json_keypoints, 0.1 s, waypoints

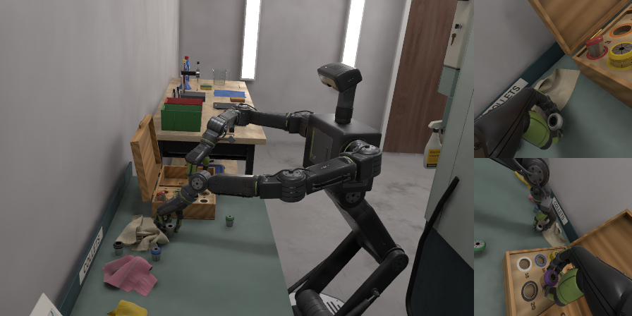R 565 -95 124, 0 0 -100, 86 51 0, 23, tips 15 25 124, 24 64 125, 6 63 125, -10 43 56, -22 42 51. L 708 98 31, 1 0 -100, -94 34 -1, 24, tips 14 -22 124, 24 -61 125, 6 -61 125, -10 -42 56, -22 -41 51. Base. Camera 914 1401 792, -30 -89 -35, -95 29 7
{"right": {"points": [565.0, -95.5, 244.1, 546.6, -106.2, 124.0, 583.9, -84.2, 124.1], "thumb": [15.3, 25.0, 124.2], "index": [23.6, 64.3, 125.4], "middle": [5.5, 62.5, 125.3], "ring": [-10.0, 42.6, 56.0], "little": [-21.7, 41.6, 51.1]}, "left": {"points": [706.5, 97.6, 151.2, 686.8, 105.3, 31.1, 728.3, 90.0, 31.4], "thumb": [14.2, -21.8, 124.4], "index": [24.0, -61.2, 125.3], "middle": [5.9, -60.9, 124.8], "ring": [-10.0, -42.1, 56.3], "little": [-21.7, -41.4, 51.1]}, "base": [0.0, 0.0, 0.000]}

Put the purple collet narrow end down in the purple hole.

{"right": {"points": [591.0, -112.6, 226.9, 578.1, -120.2, 107.0, 603.7, -105.7, 106.9], "thumb": [17.1, 42.6, 119.4], "index": [22.2, 54.8, 123.3], "middle": [5.4, 54.6, 122.2], "ring": [-10.1, 42.9, 55.9], "little": [-21.0, 40.6, 52.1]}, "left": {"points": [706.3, 98.2, 151.6, 693.7, 103.2, 31.4, 721.2, 93.4, 31.7], "thumb": [15.1, -34.6, 122.1], "index": [22.7, -54.1, 123.2], "middle": [5.8, -55.5, 122.7], "ring": [-9.6, -40.9, 57.4], "little": [-21.1, -40.6, 51.7]}}
